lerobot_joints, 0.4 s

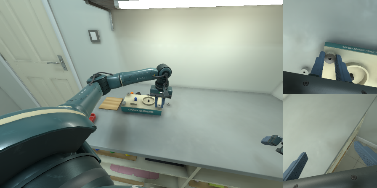R joints 92 52 -84 136 -129 99 -86, 450 -203 153, 69 -18 -70, -26 -96 -1, 110. L joints 80 46 -74 93 -96 99 72, 501 241 71, 0 -1 -100, -45 89 -1, 24. Torso joints 332. Base. Head 39 34. Camera 98 55 439, 65 52 -56, 62 -78 0
{"right_j1.pos": 91.9, "right_j2.pos": 52.1, "right_j3.pos": -84.3, "right_j4.pos": 135.7, "right_j5.pos": -129.4, "right_j6.pos": 98.9, "right_j7.pos": -86.0, "right_grip.pos": 100, "left_j1.pos": 80.4, "left_j2.pos": 46.0, "left_j3.pos": -74.4, "left_j4.pos": 92.6, "left_j5.pos": -96.2, "left_j6.pos": 98.6, "left_j7.pos": 71.8, "left_grip.pos": 22, "t1.pos": 331.8, "forward.pos": 0.0, "left.pos": 0.0, "turn_left.pos": 0.0, "pan.pos": 38.6, "tilt.pos": 33.7}

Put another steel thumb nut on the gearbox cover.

{"right_j1.pos": 91.5, "right_j2.pos": 52.1, "right_j3.pos": -84.6, "right_j4.pos": 135.7, "right_j5.pos": -130.0, "right_j6.pos": 98.7, "right_j7.pos": -85.8, "right_grip.pos": 100, "left_j1.pos": 81.1, "left_j2.pos": 46.3, "left_j3.pos": -76.3, "left_j4.pos": 92.8, "left_j5.pos": -95.9, "left_j6.pos": 97.1, "left_j7.pos": 15.0, "left_grip.pos": 0, "t1.pos": 334.9, "forward.pos": -0.1, "left.pos": 0.1, "turn_left.pos": 0.0, "pan.pos": 38.4, "tilt.pos": 33.7}
